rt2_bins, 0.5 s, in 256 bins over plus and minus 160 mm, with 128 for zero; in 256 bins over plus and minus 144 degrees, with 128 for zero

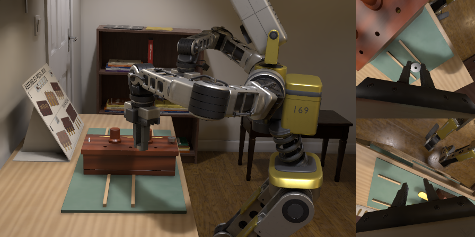R 344 -127 178, 1 0 -100, -82 57 0, 40. L 382 301 151, 0 1 -100, -81 59 1, 23. Base. Camera 27 1531 614, 19 -94 -28, -98 -21 5

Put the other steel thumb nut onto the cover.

0 128 128 128 128 128 128 161 207 86 131 128 128 158 255 128 128 128
